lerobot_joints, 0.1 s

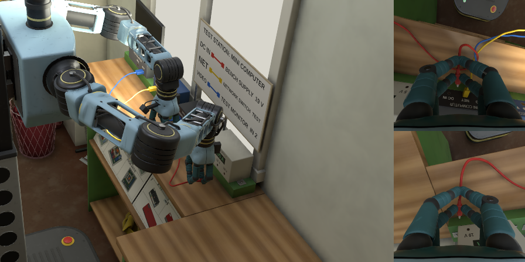R joints 99 76 -115 118 85 -75 -38, 392 -322 66, -3 0 -100, 18 98 0, 0, tips 19 -3 131, 19 6 132, -19 10 130, -19 -10 130. L joints 78 -3 -90 84 78 -90 9, 382 -111 87, -1 0 -100, -21 98 0, 0, tips 19 4 129, 19 -5 130, -19 -13 131, -19 7 131. Torso joints 665. Base. Camera -293 -1398 1168, 42 69 -59, 88 -46 10
{"right_j1.pos": 98.6, "right_j2.pos": 76.1, "right_j3.pos": -115.3, "right_j4.pos": 117.9, "right_j5.pos": 85.0, "right_j6.pos": -75.2, "right_j7.pos": -37.9, "right_grip.pos": 0, "right_thumb_x.pos": 18.7, "right_thumb_y.pos": -2.8, "right_thumb_z.pos": 131.1, "right_index_x.pos": 18.6, "right_index_y.pos": 5.9, "right_index_z.pos": 131.8, "right_middle_x.pos": -18.6, "right_middle_y.pos": 9.9, "right_middle_z.pos": 129.8, "right_ring_x.pos": -18.6, "right_ring_y.pos": -9.7, "right_ring_z.pos": 130.1, "left_j1.pos": 77.9, "left_j2.pos": -3.2, "left_j3.pos": -89.7, "left_j4.pos": 83.5, "left_j5.pos": 78.1, "left_j6.pos": -89.6, "left_j7.pos": 8.8, "left_grip.pos": 0, "left_thumb_x.pos": 18.8, "left_thumb_y.pos": 3.7, "left_thumb_z.pos": 129.1, "left_index_x.pos": 18.6, "left_index_y.pos": -5.2, "left_index_z.pos": 130.4, "left_middle_x.pos": -18.6, "left_middle_y.pos": -12.6, "left_middle_z.pos": 131.2, "left_ring_x.pos": -18.6, "left_ring_y.pos": 6.9, "left_ring_z.pos": 130.6, "t1.pos": 664.5, "forward.pos": 0.0, "left.pos": 0.0, "turn_left.pos": 0.0}

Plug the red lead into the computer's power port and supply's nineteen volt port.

{"right_j1.pos": 99.0, "right_j2.pos": 72.2, "right_j3.pos": -115.6, "right_j4.pos": 114.3, "right_j5.pos": 86.6, "right_j6.pos": -74.7, "right_j7.pos": -46.0, "right_grip.pos": 0, "right_thumb_x.pos": 18.6, "right_thumb_y.pos": 34.6, "right_thumb_z.pos": 98.5, "right_index_x.pos": 18.6, "right_index_y.pos": -41.9, "right_index_z.pos": 76.8, "right_middle_x.pos": -18.6, "right_middle_y.pos": -35.9, "right_middle_z.pos": 83.2, "right_ring_x.pos": -18.6, "right_ring_y.pos": 36.8, "right_ring_z.pos": 82.3, "left_j1.pos": 77.4, "left_j2.pos": -5.4, "left_j3.pos": -90.9, "left_j4.pos": 75.7, "left_j5.pos": 77.6, "left_j6.pos": -87.0, "left_j7.pos": -5.9, "left_grip.pos": 0, "left_thumb_x.pos": 18.7, "left_thumb_y.pos": -29.9, "left_thumb_z.pos": 100.5, "left_index_x.pos": 18.6, "left_index_y.pos": 40.8, "left_index_z.pos": 80.3, "left_middle_x.pos": -18.6, "left_middle_y.pos": 37.1, "left_middle_z.pos": 80.9, "left_ring_x.pos": -18.6, "left_ring_y.pos": -40.2, "left_ring_z.pos": 79.4, "t1.pos": 664.4, "forward.pos": 0.0, "left.pos": 0.0, "turn_left.pos": 0.0}
